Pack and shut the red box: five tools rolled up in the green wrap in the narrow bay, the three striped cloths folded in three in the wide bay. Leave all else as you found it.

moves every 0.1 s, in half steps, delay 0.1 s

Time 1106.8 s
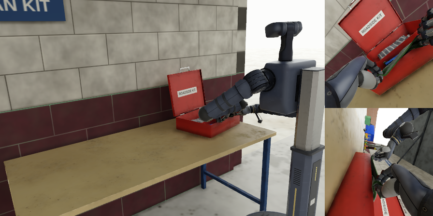C515 R629644732411532533456460420000t516542622i521559626m503557625r488552622l472554609e736629682 L599644697478594526561534429000t516456622i520442625m504444624r487447622l472445609e560607618

R508504495509500508500 L499506497506500506500
R508504495508500510500 L500506496508500507500
R508504495508500510500 L500506496508500507500
R508504495508500510500t500511496 L501508498508500507500
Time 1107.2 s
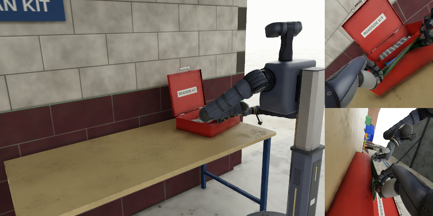C515 R630645731410525535458462417001t516542622i521559626m503557625r488552622l472554609e736631679 L599645697473591531560541431000t516455622i521442625m504444624r487447622l472445609e561608617

R505502499506500506500t500506498i500493498m501498499r500503500l500502500 L501506498508500507500l500501500
Rt499497501i500498499m501502500r500507500l500506500 L501506498506500506500
R500500500t499487501i500506499m500508500r500512500l500512500
Rt498486502i500507500m500508500 L500502500502500501500
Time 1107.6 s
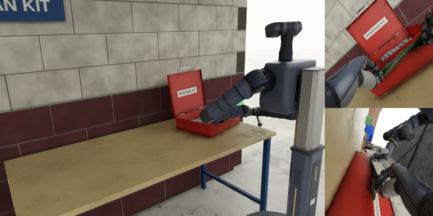C515 R631645730409519536460464416002t516541623i521559626m504558625r488555622l473556609e735632677 L599647697469588536557547433000t516455622i521442625m504444624r487447622l472446609e562609616

Rt499489501i500507500m500506500r500507500l500507500
Rt500496500i500502500m500502500l500504500
Rl500502500
Rt500499500i500502500m500502500r500503500l500503500
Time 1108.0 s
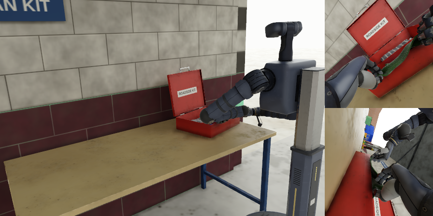C515 R631645730409519536460464416023t515528624i521566625m504566625r488565622l473567609e735632677 L599647697469588536557548433000t516455622i520442625m504444624r487447622l472446609e562610616

Ri500502500
R501498498t500497500i500503500m500503500r500503500l500503500
R509496496t500497500e513494501
R517492494
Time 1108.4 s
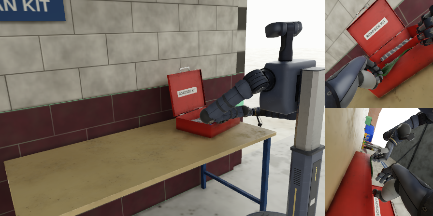C515 R631645730409519536460464416026t515526624i521568625m504568625r488568622l473570609e735632677 L599647697469588536557548433000t516455622i520442625m504444624r487447622l472446609e562610616

R521492492l500501500
R521490492
R521490492
R520490491
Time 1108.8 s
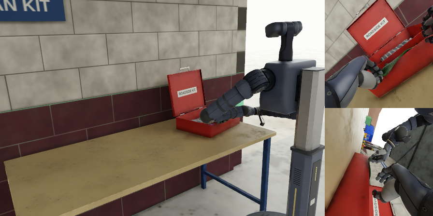C515 R635643729409519536459464416029t515524624i521569625m504569625r488569622l473572609e740631676 L599647697469588536557548433000t516455622i520442625m504444624r487447622l472446609e562609616

R520492491
R520492493
R512494495
R504498498
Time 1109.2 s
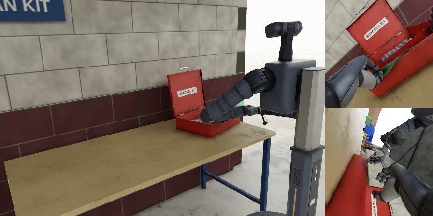C515 R639641727409519536459464416030t515524624i521569625m504569625r488569622l473572609e744630674 L599647697469588536557548433000t516455622i520442625m504444624r487447622l472446609e562609616

hold
hold
hold
hold
R497496505494506499500t500493500i500507500m500507500r500508500l500507500
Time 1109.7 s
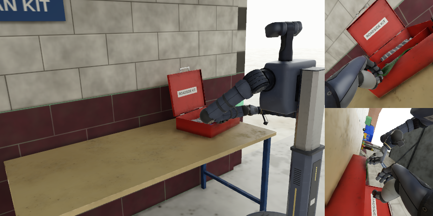C515 R640641727409519536460464416030t515524624i521569625m504569625r488569622l473572609e744629673 L599647697469588536557548433000t516455622i520442625m504444624r487447622l472446609e562609616

R494494510487512495500
R491490515481516493500
R492488518479520492500i500502500m500502500
R490488520477522491500e516492505
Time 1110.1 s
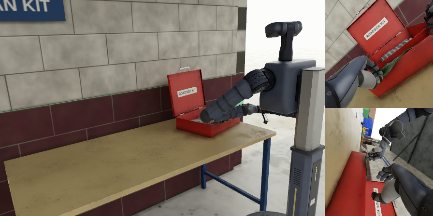C515 R638640730413527542450457425043t515518624i521576625m504576625r488577622l473579609e745629673 L599647697469588536557548433000t516455622i520442625m504444624r487447622l472446609e562609616

R488488521476524490500e518488513
R488488521476524490500
R489488522475522492500
R489488522475522492500
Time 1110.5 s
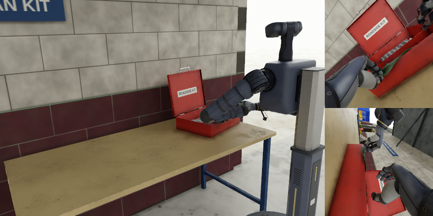C515 R636638734424542550435449443044t515518624i521576625m504576625r488577622l473579609e748627675 L599647697469588536557548433000t516455622i520442625m504444624r487447622l472446609e562610616

R488488521476522490500
R488488521476522490500
R484484519478520494500
R477476507484512500500e483504513
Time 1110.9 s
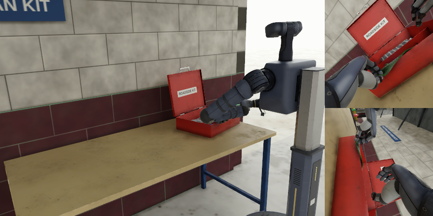C515 R634636739436556552424445465044t515518624i521576625m504576625r488577622l473579609e753619686 L599647697469588536557548433000t516455622i520442625m504444624r487447622l472446609e562610616

R490488513484514495500e443574431
R504504516483518490500e444570430
R503502518482518492500 L499498497
R492498518481520493500
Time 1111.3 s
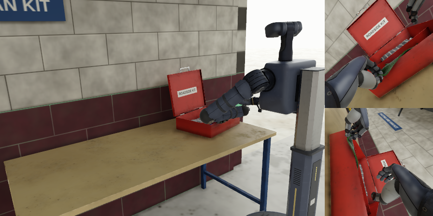C515 R633634742444565552419445480044t515517624i521576625m504576625r488577622l473579609e745626681 L599647696469588536557548433000t516455622i520442625m504444624r487447622l472446609e562610616

R483500520477522491500
R479502516476524490500
R478504513476524490500
R478506510476524490500
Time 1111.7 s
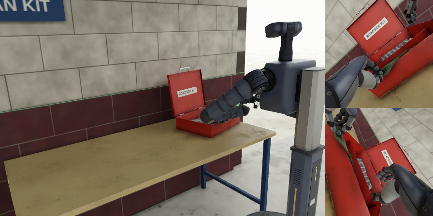C515 R630635746456577547414449504044t515517624i521576625m504576625r488577622l473579609e732633677 L599647697469588536557548433000t516455622i520442625m504444624r487447622l472446609e562610616

R478510510476524490500
R475512511476522490500
R475510511476522490500e443500510
R475508511477522491500e456494523
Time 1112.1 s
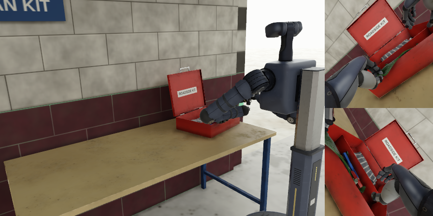C515 R625638748470587538413458527044t515517624i521576625m504576625r488577622l473579609e716636675 L599647697469588536557548433000t516455622i520442625m504444624r487447622l472446609e562610616

R475510511477522491500e462490529
R475510511476522490500e463486531
R475510511476522490500e463484534
R475510511476522490500e467482536
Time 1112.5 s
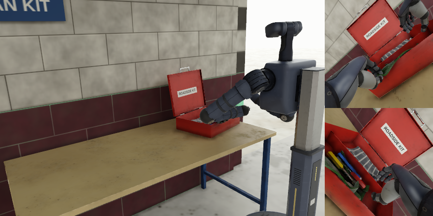C515 R620640750482595525417471548044t515517624i521576625m504576625r488577622l473579609e707634681 L599647697469588536557548433000t516455622i520442625m504444624r487447622l472446609e562609616

R478510510477522491500e469480537
R480508509481520493500e477480535
R484508507482516494500e482480534
R489506507486512496500e486482527
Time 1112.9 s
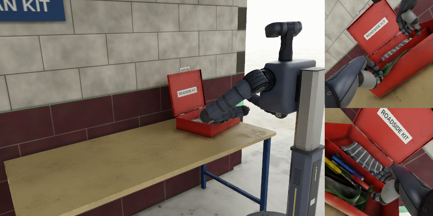C515 R616643752491599512425485564044t515517624i521576625m504576625r488577622l473579609e701630689 L599647697469588536557548433000t516455622i520442625m504444624r487447622l472446609e562610616

R492504505492508498500e491488515
Re496496507
hold
R500498500500500500500
